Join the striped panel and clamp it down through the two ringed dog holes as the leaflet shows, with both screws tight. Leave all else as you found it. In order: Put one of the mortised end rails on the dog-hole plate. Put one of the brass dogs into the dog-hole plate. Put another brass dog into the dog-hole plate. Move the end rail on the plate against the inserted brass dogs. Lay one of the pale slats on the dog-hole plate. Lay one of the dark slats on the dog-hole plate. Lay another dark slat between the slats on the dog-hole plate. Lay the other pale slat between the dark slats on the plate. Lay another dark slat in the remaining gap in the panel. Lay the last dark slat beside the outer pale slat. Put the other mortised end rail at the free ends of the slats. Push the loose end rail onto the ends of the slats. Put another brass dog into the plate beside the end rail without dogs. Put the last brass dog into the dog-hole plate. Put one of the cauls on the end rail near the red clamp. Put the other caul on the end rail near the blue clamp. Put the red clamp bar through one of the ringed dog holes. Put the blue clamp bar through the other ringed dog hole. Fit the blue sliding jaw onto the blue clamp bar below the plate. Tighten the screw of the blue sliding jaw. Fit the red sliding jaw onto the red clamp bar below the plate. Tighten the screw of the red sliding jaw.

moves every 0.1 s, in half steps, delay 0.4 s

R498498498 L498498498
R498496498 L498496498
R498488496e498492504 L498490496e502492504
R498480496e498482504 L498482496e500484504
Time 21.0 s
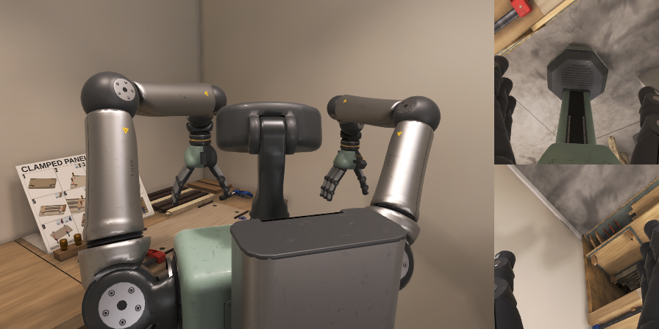C515 R580597528500600500404500471126t500425645i523574647m500574647r477574647e596526453 L466586485500600500595500530126t500576645i523426647m500426647r477426647e436515412

R498472496e498474504 L498474496e500474504
R498464496e498468504 L500466496e502468504
R500456498e496462504 L500458498e504462504
R500450498e492458503 L498452498e508458503
R498448498e490456503 L498448496e510458501
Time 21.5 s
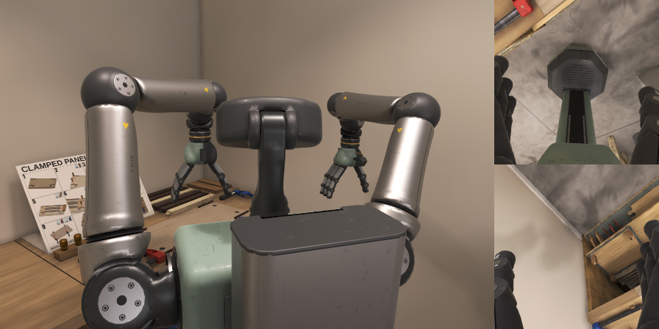C515 R580593528500600500404500471126t500425645i523574647m500574647r477574647e596523453 L466582485500600500595500530126t500576645i523426647m500426647r477426647e436512411

R498450496e492456503 L498450496e508458501
R498456496e496460504 L498458498e504462504
R498458498e498462506 L498458498e502462504
R498458498e498462506 L498458498e502460504
R500456496e496460504 L498458496e502460502
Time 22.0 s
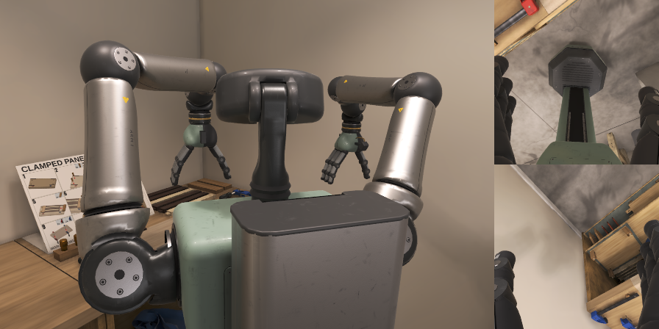C515 R580580528500600500404500471126t500425645i523574647m500574647r477574647e595511453 L466569485500600500595500530126t500576645i523426647m500426647r477426647e437500411

R498458496e496462504 L498460496e502462504
R498460498e498462504 L498460496e500462506
R498460498e498462504 L498460498e502462504
R498458496e498462504 L498460498e502462504
R498456496e496460504 L498458496e504460504
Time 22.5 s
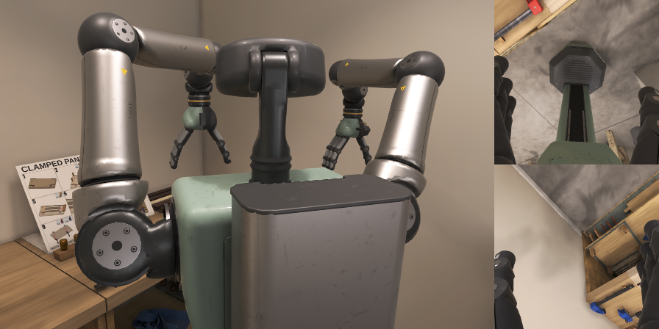C515 R580570528500600500404500471126t500425645i523574647m500574647r477574647e595502453 L466559485500600500595500530126t500576645i523426647m500426647r477426647e437491411

R498458496e496460504 L498460496e502462504
R498456496e496460504 L498456496e504460504
R498458496e498462506 L498458496e502462504
R498456498e496462506 L498458498e502460504
R500458498e496460506 L498458498e504462504
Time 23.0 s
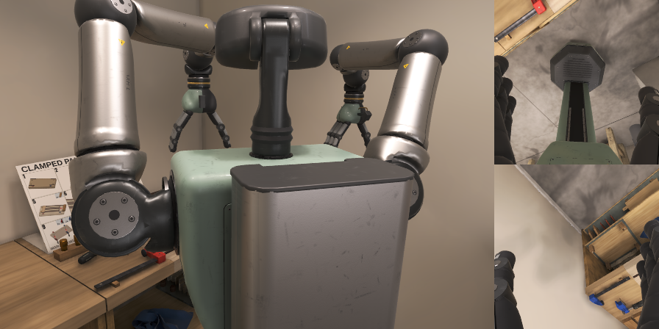C515 R580557528500600500404500471126t500425645i523574647m500574647r477574647e595488453 L466547485500600500595500530126t500576645i523426647m500426647r477426647e437477411

R498456498e496460504 L498458496e504460504
R498458496e496460504 L500460496e502460504
R498456496e496460504 L498456496e502460504
R498458496e498460506 L498458496e502462504
R498458496e496462506 L498458496e502462504
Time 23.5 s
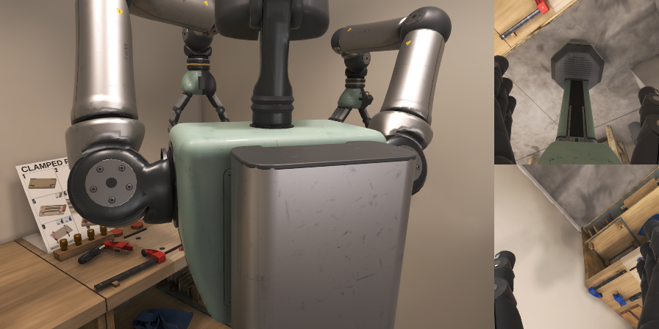C515 R580546528500600500404500471126t500425645i523574647m500574647r477574647e595477453 L466535485500600500595500530126t500576645i523426647m500426647r477426647e437466411

R498458496e496462506 L498460498e502462504
R498458498e496460506 L498460498e502462504
R498460496e498462506 L498460496e502462504
R498462496e500464506 L498464496e498464506
R498468496e504466506 L498470496e493466508
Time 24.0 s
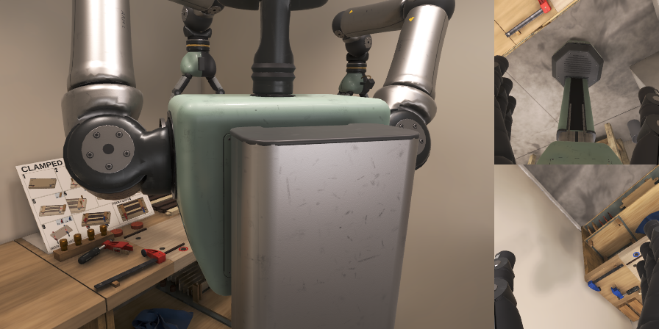C515 R580536528500600500404500471126t500425645i523574647m500574647r477574647e595468453 L466525485500600500595500530126t500576645i523426647m500426647r477426647e437457411

R498478496e502476506 L498480496e497476508
R498488496e498488504 L498488496
hold
R498496498
hold
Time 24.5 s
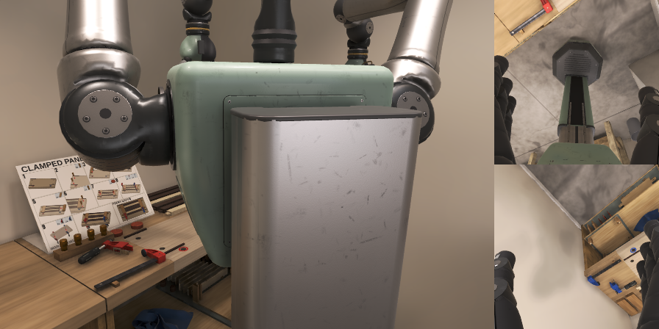C515 R580526528500600500404500471126t500425645i523574647m500574647r477574647e596456454 L466515485500600500595500530126t500576645i523426647m500426647r477426647e435445412

hold
hold
B502499506
B505496517
B509493530
B513491542
